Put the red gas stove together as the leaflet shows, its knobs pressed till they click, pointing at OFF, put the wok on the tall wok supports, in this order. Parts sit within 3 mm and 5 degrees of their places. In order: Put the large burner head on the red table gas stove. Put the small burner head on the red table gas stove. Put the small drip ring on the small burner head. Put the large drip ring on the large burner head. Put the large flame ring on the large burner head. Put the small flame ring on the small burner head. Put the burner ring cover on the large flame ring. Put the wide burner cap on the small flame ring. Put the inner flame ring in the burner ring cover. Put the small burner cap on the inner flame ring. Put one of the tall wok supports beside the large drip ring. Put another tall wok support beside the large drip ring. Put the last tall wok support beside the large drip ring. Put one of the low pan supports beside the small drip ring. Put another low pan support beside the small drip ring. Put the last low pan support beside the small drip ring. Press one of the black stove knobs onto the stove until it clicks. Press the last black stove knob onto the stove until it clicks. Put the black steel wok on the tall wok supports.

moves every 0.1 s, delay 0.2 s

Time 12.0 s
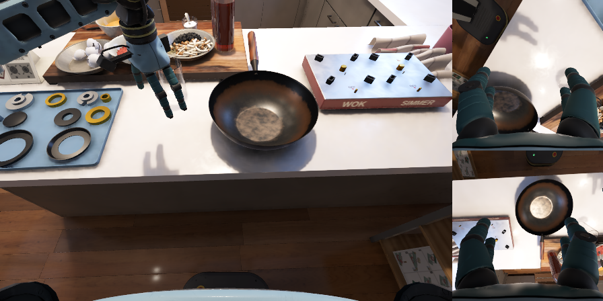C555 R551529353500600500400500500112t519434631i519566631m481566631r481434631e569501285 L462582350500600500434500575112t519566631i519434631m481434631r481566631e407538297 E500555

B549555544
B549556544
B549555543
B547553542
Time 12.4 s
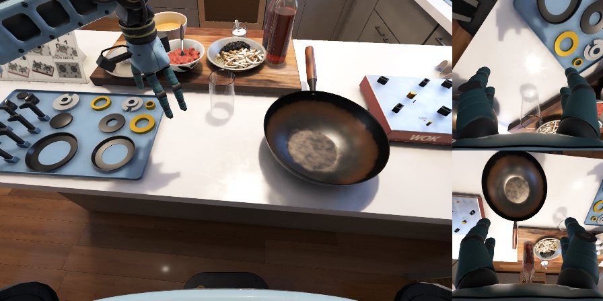C555 R551529353500600500400500500112t519434631i519566631m481566631r481434631e566501287 L462582349500600500434500575112t519566631i519434631m481434631r481566631e404538297 E500555

B545551540
B543548538
B540544535
B536540532
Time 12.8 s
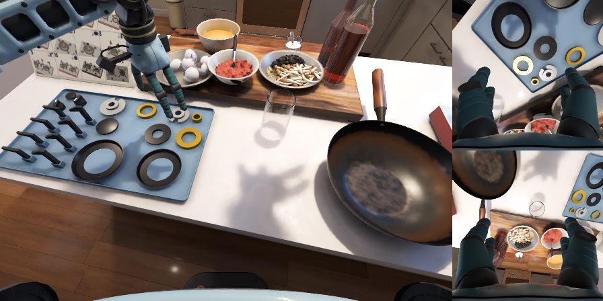C555 R551529353500600500400500500112t519434631i519566631m481566631r481434631e571501283 L462583349500600500434500575112t519566631i519434631m481434631r481566631e408538295 E500555

B532536528
B528531524
B523525520
B518519515
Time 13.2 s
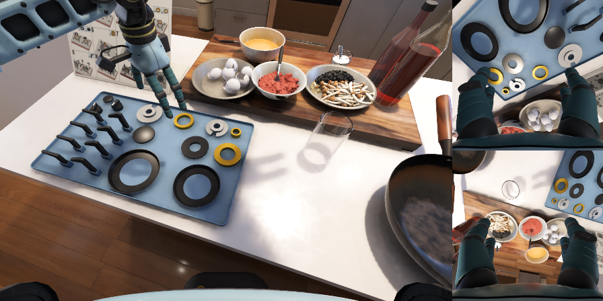C555 R551528353500600500400500500112t519434631i519566631m481566631r481434631e571501283 L462582349500600500434501575112t519566631i519434631m481434631r481566631e408538295 E500555

B512512510
B506506505
hold
hold
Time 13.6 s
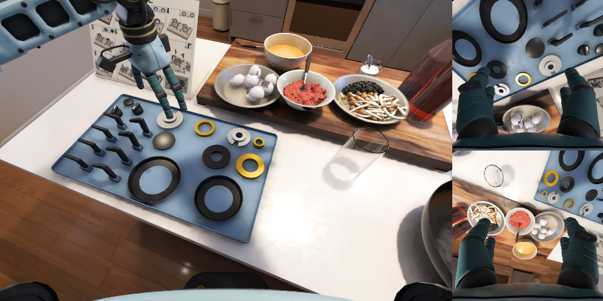C555 R552528353500600500400500500112t519434631i519566631m481566631r481434631e572501283 L463583349500600500434501575112t519566631i519434631m481434631r481566631e409538295 E500555

hold
hold
hold
hold
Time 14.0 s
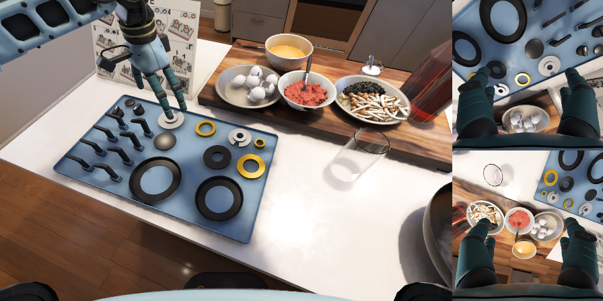C555 R551528353500600500400500500112t519434631i519566631m481566631r481434631e570501284 L462582349500600500434500575112t519566631i519434631m481434631r481566631e407538296 E500555

hold
hold
L498505504t500493500i500507500m500507500r500493500
L496512512500499501500t500488500i500512500m500512500r500488500
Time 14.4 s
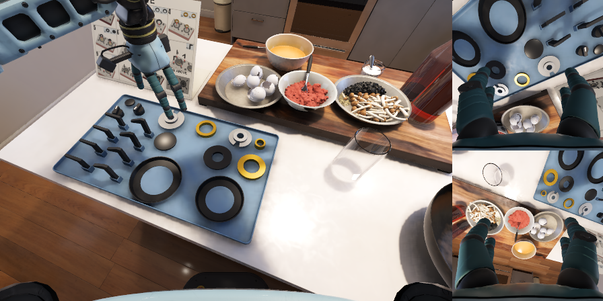C555 R551529353500600500400500500112t519434631i519566631m481566631r481434631e571501284 L462583349500600500434500575112t519566631i519434631m481434631r481566631e408538296 E500555

L492522523t500489500i500512500m500512500r500488500
L490530530500498500500t500492502i500514503m500514503r500486503
L488538535500495500500t500498500i500503500m500503500r500497500
L487543537501490500500t500490501i500515501m500515501r500485501
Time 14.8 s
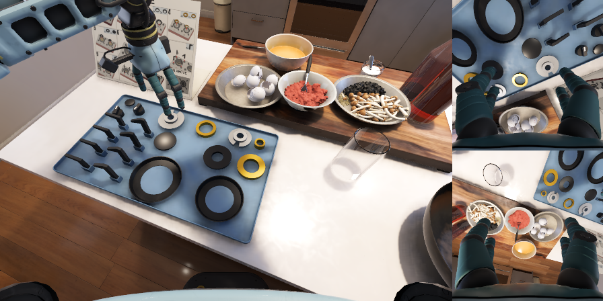C555 R551528353500600500400500500112t519434631i519566631m481566631r481434631e570501284 L461587354500600499434500575093t519555631i519445631m481445631r481555631e411540298 E500555

L487548537501485500500t500477499i500533497m500533497r500467497
L487551534502481500500t500497500i500505500m500505500r500495500
L489551528502480500500t500509498i500487498m500487498r500513498
L491547521502481501500t500515499
